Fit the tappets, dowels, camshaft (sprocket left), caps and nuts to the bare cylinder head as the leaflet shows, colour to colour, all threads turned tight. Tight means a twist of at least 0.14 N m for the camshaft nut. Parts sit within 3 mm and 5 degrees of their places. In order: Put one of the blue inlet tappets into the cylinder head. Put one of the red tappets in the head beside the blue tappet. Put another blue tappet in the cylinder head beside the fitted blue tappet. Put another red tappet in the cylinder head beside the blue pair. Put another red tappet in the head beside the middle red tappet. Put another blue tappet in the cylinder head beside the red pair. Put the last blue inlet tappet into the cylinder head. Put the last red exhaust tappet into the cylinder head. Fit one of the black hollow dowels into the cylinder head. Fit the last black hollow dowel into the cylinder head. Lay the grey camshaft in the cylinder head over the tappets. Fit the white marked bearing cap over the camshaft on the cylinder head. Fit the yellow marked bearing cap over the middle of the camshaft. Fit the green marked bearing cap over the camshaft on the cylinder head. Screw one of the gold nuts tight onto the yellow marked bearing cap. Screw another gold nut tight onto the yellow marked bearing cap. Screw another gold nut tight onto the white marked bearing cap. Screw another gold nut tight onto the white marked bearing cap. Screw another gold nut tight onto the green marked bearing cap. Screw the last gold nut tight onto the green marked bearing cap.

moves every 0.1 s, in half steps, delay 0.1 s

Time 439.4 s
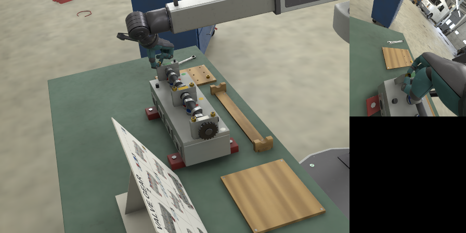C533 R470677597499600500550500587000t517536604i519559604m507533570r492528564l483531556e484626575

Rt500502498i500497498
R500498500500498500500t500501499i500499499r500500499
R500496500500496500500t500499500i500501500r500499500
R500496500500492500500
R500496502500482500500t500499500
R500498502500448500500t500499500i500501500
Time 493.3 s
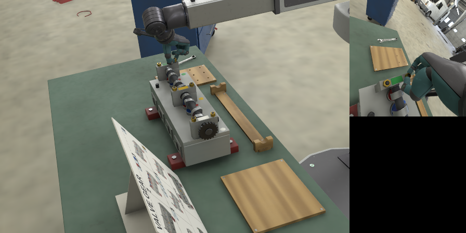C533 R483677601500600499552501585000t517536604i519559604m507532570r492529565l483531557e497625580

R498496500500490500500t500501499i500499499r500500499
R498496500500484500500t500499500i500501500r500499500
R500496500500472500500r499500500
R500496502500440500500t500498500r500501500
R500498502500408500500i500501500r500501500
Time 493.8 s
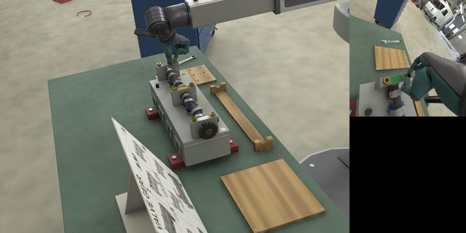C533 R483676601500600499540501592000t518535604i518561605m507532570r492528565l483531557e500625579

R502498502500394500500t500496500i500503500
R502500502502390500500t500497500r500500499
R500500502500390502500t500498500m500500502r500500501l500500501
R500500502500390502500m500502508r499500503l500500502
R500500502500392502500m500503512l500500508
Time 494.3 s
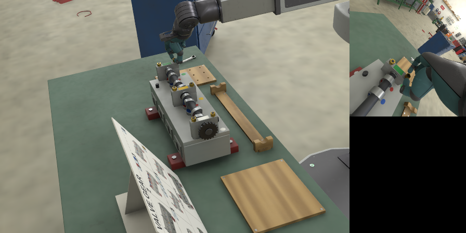C533 R483676601502600500447501585002t518531604i518564605m507532570r492529565l483531557e525624584

R498502502498392502500m499503512r499502509l500500506
R498502504498392502500l500501509
R498500504498394502500r500502506
R498500502498394500500m500501503r500501503l500501505
R496500501498394500500r500500502
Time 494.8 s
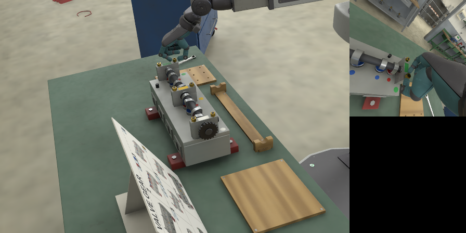C533 R483676602501600501400501498004t518531604i518565605m506535584r491531576l482531567e535624605

R494502501496392500500m500501502l500501502
R494502499496390500500l500501502
R496500498496390500500
R498500498496390498500
R496502498499392496500
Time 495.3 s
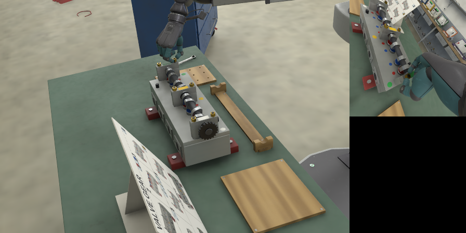C533 R482676601499600502451501413004t518531604i518565605m506536586r491531578l482532570e518624623

R496502498499390496500
R498502498499388496500
R498502498499396496500
R498500498499434496500
R498500498500474496500
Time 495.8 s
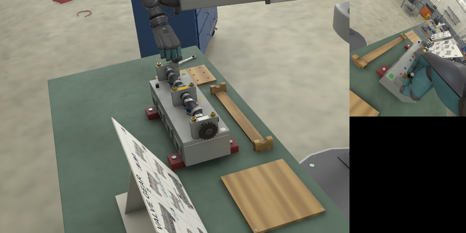C533 R482676601498600500549501413004t518531604i518565605m506536586r491531578l482532570e491625621

R500500500
hold
Rt500501500i500499500
R500500500500504500500t500505500i500495499
R500500500500508500500
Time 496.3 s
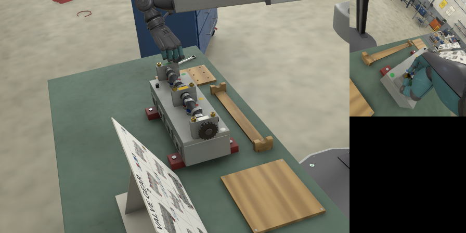C533 R482676601500600500559500419004t518531604i518564605m506536586r491531578l482532570e488625619

R500500502500516500500i501495499
R500500502500526500500t500498500i501495499
R500500502500556500500t500498499i500499499
R500500502500590502500t500501498i500497498m500499498r500499497l500500499
R500500502500606502500t501505497i501495496m500498496r500499496l501499496
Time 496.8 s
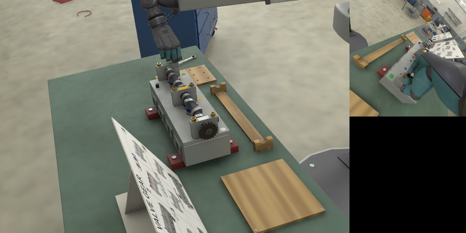C533 R482676601500600501536501407000t517533604i519559604m506536586r491531578l482532570e494625623

R500500502500610502500t501506498i501494497m500498496r500499496l502499496
R500500502500610502500t501506498i501493497m500498496r500499496l502500496
R502500502500610502500m500498496r500499496l502500496
R502500502500610504500m501499496r500499496l501499496
R504500502501608504500m501499496r500499496l501499496
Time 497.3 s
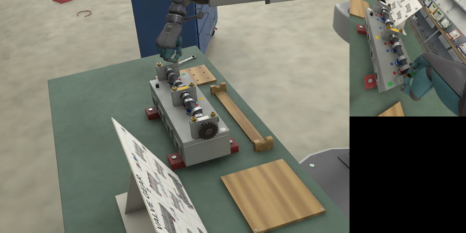C533 R482677602502600501438501422000t518535604i519559604m506533581r492530574l483531564e521625622

R504500500502606502500m500499496r500499496l500499496
R502500498502604502500m500499496r500499496
R502500498502604502500m500499496r500499496l500500498
R502500498502604502500m500499496r500499496l500501498
R502500498504606502500
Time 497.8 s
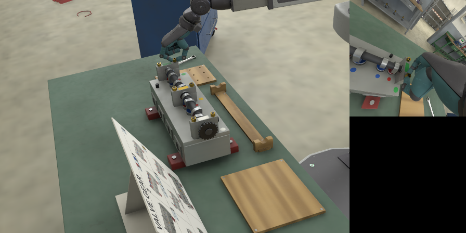C533 R483677602502600499401502512000t518536604i519559604m507532575r492528568l484530559e535625603

R502500498504608500500m500500497r500500497
R500500498502610500500
R500500498502610500500
R500500498504610499500t499504497m500501498r500501498
R499500496502610498500
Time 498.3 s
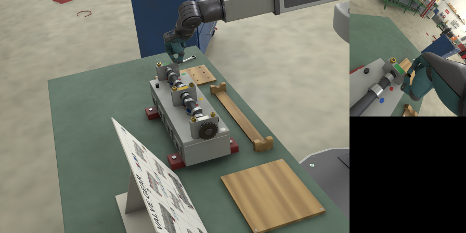C533 R484677601500600498459502591000t518536604i519559604m507532571r492528565l483531557e523625583

R498500498502610498500
R498500498500608498500
R498500498500576498500
R500500500500530496500
R500498500
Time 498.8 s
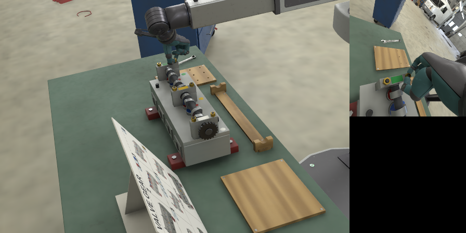C533 R483677601499600499549501587000t517536604i519559604m507532569r492529565l483531557e498625579

hold
Rt500504498r500500498
R500500500500498500500t500502499i501497498r500500499
R500498500500494500500t500499500i500501500r500500501
R500498500500488500500r500500501
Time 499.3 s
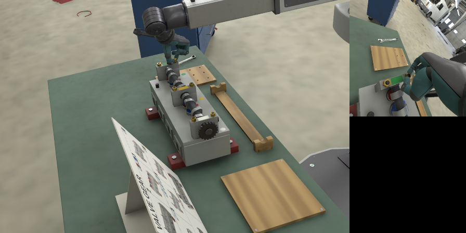C533 R483677601500600499551501586000t518536604i519560604m507532569r492528565l483531557e497625580

R500496500500478500500t500499500r500500499
R500496500500450500500t500499500i500501500r500500499
R500498502500416500500t500498500i500502500
R500498502500396500500t500497500i499503500
R500498502500390502500
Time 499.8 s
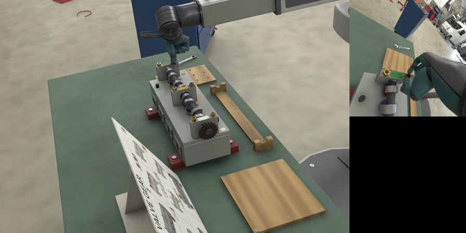C533 R483676601501600499503501600000t518533604i519563605m507532569r492528565l483531557e508625578

R500500502500390502500m500500504r500500502l500500502
R500500504500390502500m500501510r499501506l500500506
R500500504500392502500m500501511l500499507
R500500502500392502500m499503510l499501507
R498500502498392502500m499502506r500501503l499500504
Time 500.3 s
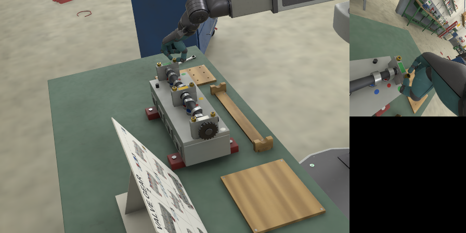C533 R484676601502600500415501552003t518531604i518565605m507533579r492529571l483530562e532624590

R498500504498394502500m499503505r500501503
R496500503498394502500i500499500m500501503r500501503l500501502
R496500501498394502500m500501503r500501503l500501502
R496500501496392500500r500501503l500501505
R494500499496390500500
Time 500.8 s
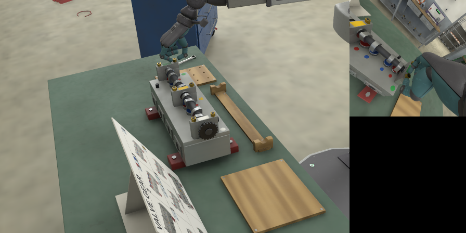C533 R483676602500600502410501456004t518531604i518564605m506536586r492531576l482532567e532624612

R494500499496388500500
R496502500496390498500
R496502498498390498500
R496502498498390498500
R498502498499390496500
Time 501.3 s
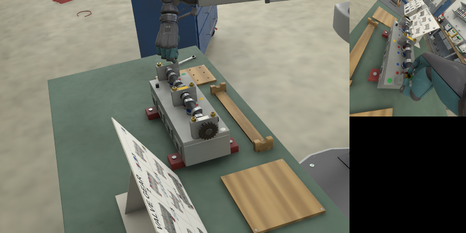C533 R482676601498600501494501400004t518531604i518564605m506536586r492531578l482532570e509624625

R498502498500390496500
R498500498499420496500
R498498498499466496500
R498500500500492498500
R498500500
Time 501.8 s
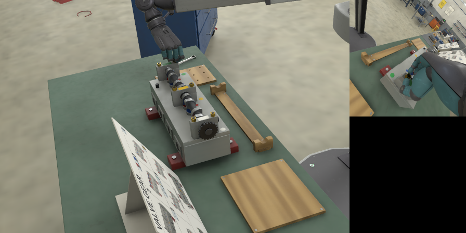C533 R482676601499600500558500419004t518531604i518564605m506536586r492531578l482532570e489625620

hold
R500500500500502498500t500504500i501496499
R500500500500506500500t500505500i501495499
R498500500500512500500i501495499
R498500502500520500500t500499500i501495499
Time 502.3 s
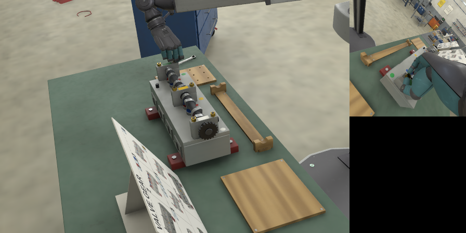C533 R482676601499600500556500417000t518534604i519560604m506536586r492531578l482532570e489625620

R500500502500546500500t500499499i500499499
R500500502500582500500t500502498i500496498m500500498r500499498l501500499
R500500504500604500500t501505497i501495497m500498496r500499496l502499496
R500500504500608502500t501506497i501494497m500498496
R502500502500610502500t500506497i501493496m500498496r500499496l502499496
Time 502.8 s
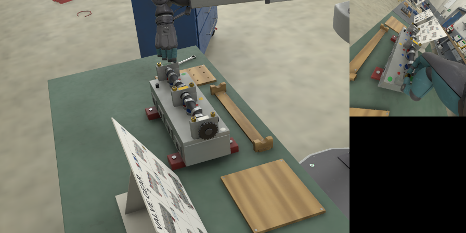C533 R482677601501600501492501400000t518535603i519559604m506535584r492531576l483531567e502625625

R502500502500610502500i501493496m500498496r500499496l502500496
R502500502502610502500m500499496r500499496l501499496
R502500502502610502500m500499496r500499496l501499496
R502500500501608504500t501505497m500499496r500499496l500500497
R502500500501606504500m500499496r500499496
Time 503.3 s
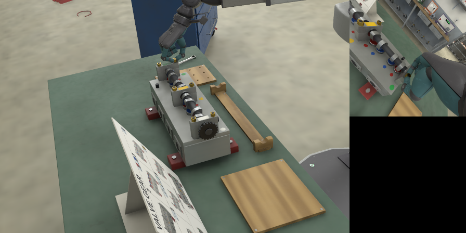C533 R483677602502600500410502457000t518536604i519559604m506533578r492529571l484530561e528625617

R502500498502604502500m500499496r500499496l500501498
R502500498502604502500m501499496r500499496l500501498
R502498498502604502500
R502498498504608500500m500500497r500500497l500500499
R500500498504610500500
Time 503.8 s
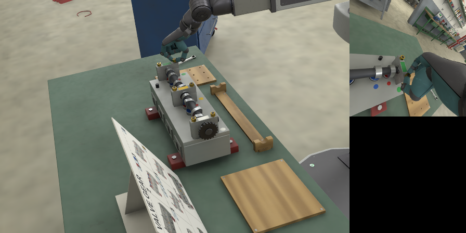C533 R483677602501600498415502553000t518536604i519559604m507531572r492528566l483531558e534625596

R500500496504610500500
R498498498502608500500
R498498498502610498500i501492496m500501499r500501498
R498500498502610498500
R498500498500610498500
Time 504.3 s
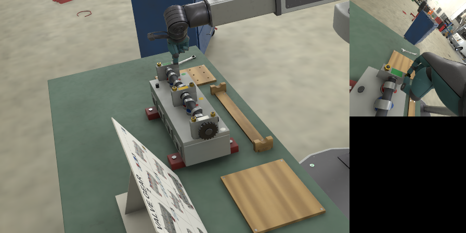C533 R484677601499600499503501600000t518536604i519559604m507532570r492528564l483531557e514625579

R498498498500590498500
R498498500500544496500
R498498500500512496500
hold
hold
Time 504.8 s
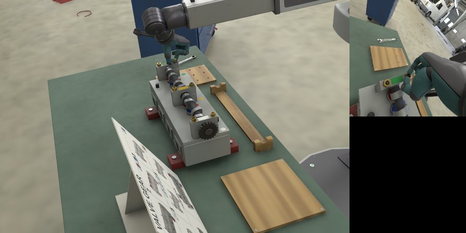C533 R483677601500600500552500585000t518536604i519559605m507533570r493529564l483531557e497625579

R500498500500496500500t500503499i501495498
R500498500500492500500t500501500i500499500r500500499
R500496500500484500500t500499500i500501500r500499500
R500496500500472500500r499500500
R500498502500440500500t500499499i500501499r500501500
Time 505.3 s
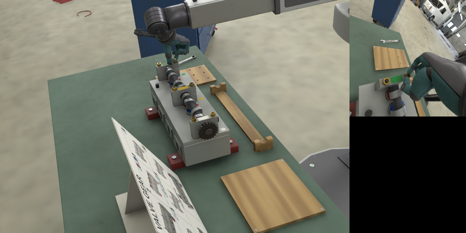C533 R484676601500600500544500590000t518535604i518561605m507533570r493528564l483531557e499625579

R500498502500408500500t500498500r500501500
R502498502500394500500t500496500i499503500
R500498502500390500500
R500500502500390502500t500498500
R500500502500390502500i500501500m500500506r499500503l500501504
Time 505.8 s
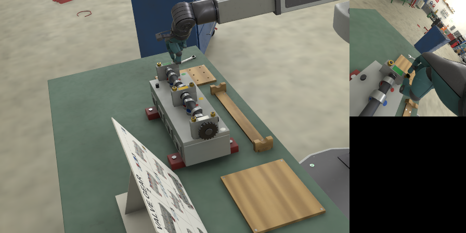C533 R483676601502600500456501590002t518531604i518564605m507533570r493529565l483531557e520624581

R500500504500390502500t499501500m500501505r499501506l500500505
R498500504498392502500m500502511l500501510
R498500502498394502500i500499500m500501506l500500505
R498500502498394502500m500500507r500501503
R496502503498394502500m500501505r500501503l500501502
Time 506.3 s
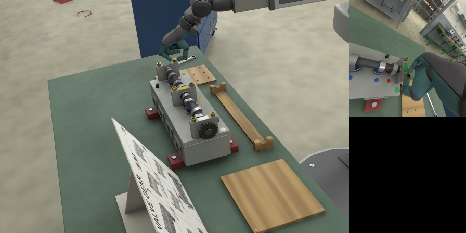C533 R483676602502600501400501509002t518532604i518564605m507534580r492530572l482531565e535624600

R496500503496392500500
R496500501496390500500m499501503r499501503l500501502
R494500499496390500500m499501502l500501502
R494500497496390498500m500501502r500500502l500501502
R496502498496390498500l500501502
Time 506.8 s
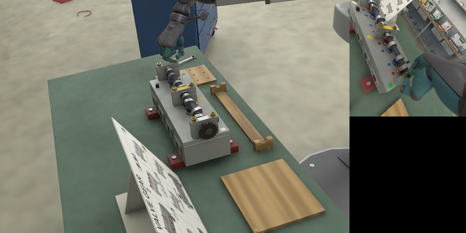C533 R483676602500600502442501419002t517532604i518564605m506535585r491532576l482532567e523624621

R498502498498390498500m500501501r500500501
R498502498498392498500r500500501l500500503
R498502498499392496500l500500501
R498502498499394496500
R496500498499432496500l501500501
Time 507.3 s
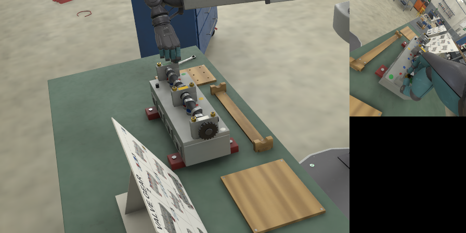C533 R483676601498600500541501409003t517532604i518564605m506536586r491531578l482533570e496625623

R498498498500476496500
R500498500
Rl500500501
Rt500501500i500498499
R498500500500504500500t500505500i501495499
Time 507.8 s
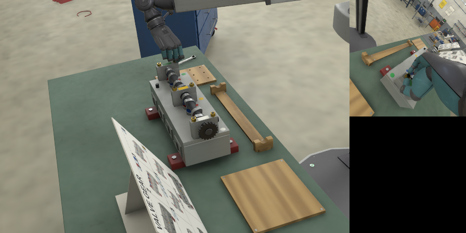C533 R482676601500600500558500419003t517532604i518564605m506536586r491532578l482532570e488625619

R498502500500508500500
R500500500500514500500i501495499
R500500502500526500500t500499499i500499499
R500502502500556500500t500501498i500497498m500500499r500499498l501500499
R500502502500590502500t501504497i501494496m500498496r500499496l501499496
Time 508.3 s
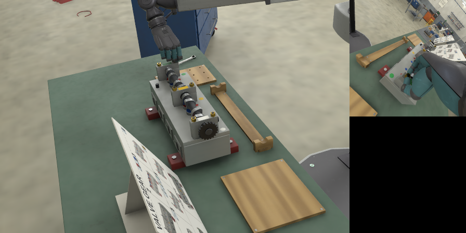C533 R482676601500600500543500409000t517535604i519560605m506536586r491532578l482532570e491625621

R500500502500606502500l502499496
R502498502500610502500t501506498i501493497m500498496r500499496l502499496
R502500502500608502500m500498496r500499496l502500496
R502500502500610502500t501506497m500499496r500499496l501499496
R502500502500610502500m500499496r500499496l501499496
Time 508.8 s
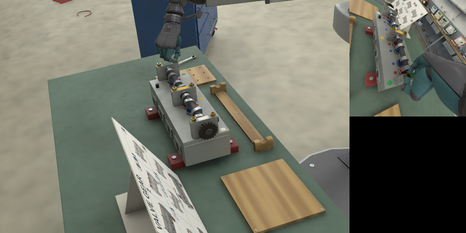C533 R482677602501600501447501415000t517536604i519559604m506533581r492530573l484531564e515625624

R504500500502610502500m500499496r500499496l500499496
R504500500502608502500m500499496r500499496
R502500498501604504500m500499496r500499496l500500498
R502500498501604504500m500499496r500499496l500501498
R502500498502604502500
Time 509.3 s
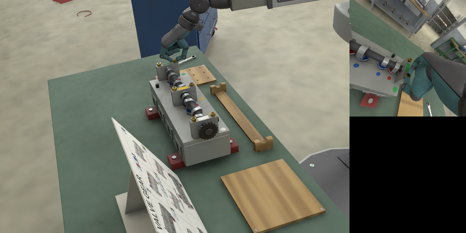C533 R483677602501600499400501502000t518536604i519559604m507532575r492528568l483530559e535625608

R500500496502606500500m500500497r500500496l500501499
R500498496504608500500
R500498498504610500500
R498500498504610500500m500501498r500501498
R498500498502610498500
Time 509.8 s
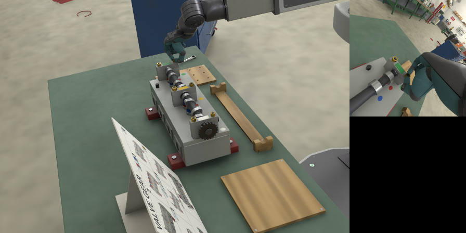C533 R484677602500600499449501586000t518536604i519559604m507532571r492528565l483531557e528625586

R498500498502610498500
R496500498502608498500
R496500498500608498500
R496498498500578498500
R498498500500532496500
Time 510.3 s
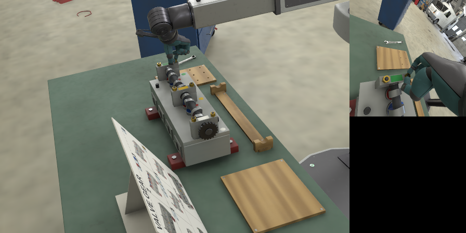C533 R483677601499600499546501589000t517536604i519559604m507532570r492529564l483531557e501625579

hold
hold
R498498500500496500500
R498498500500492500500t500502499i500497498
R498496500500484500500t500499500i500501500r500500499
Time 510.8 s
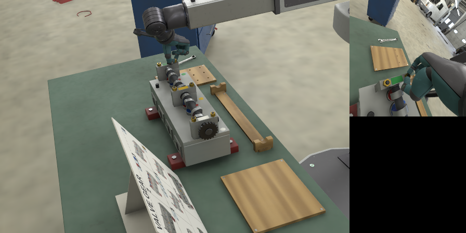C533 R483677601500600500550501586000t518536604i519559605m507532570r492529564l483531557e497625579

R500496502500470500500r500499500
R500498502500440500500t500499500r499500500
R500498502500408500500t500499500i500501500r500501500
R502498502500394500500t500497500i500502500r500501500
R502498502502390500500t500496500i499503500
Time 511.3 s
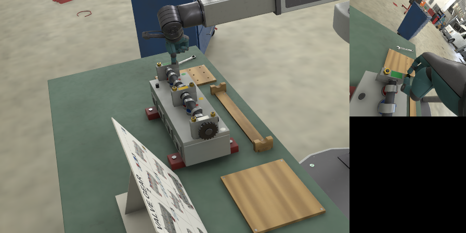C533 R483676601501600499497501600000t518534604i518562605m507532570r492529565l483531557e509625578

R500500502500390500500t500496500r500500499
R500500502500390502500t500499500m500501508r500500503l500499505
R500500504500390502500m500500508r499500503l500500505
R498502504498392502500m500502512r499501510l499501507
R498502502498394502500m500502506l500501505
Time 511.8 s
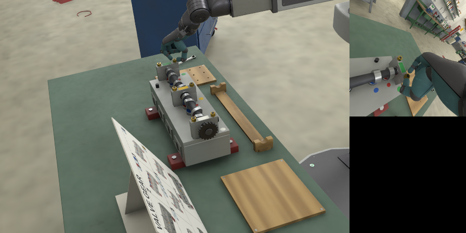C533 R483676602502600501412501547003t518531604i518565605m507533576r492529568l482531561e532624592

R498500502498394502500i500499500m500502506r500501507l500500506
R496500503498394500500m500502504r500501504l500501506
R496500503496392500500l500501505
R496500500496390500500m499501503
R496500498496392500500
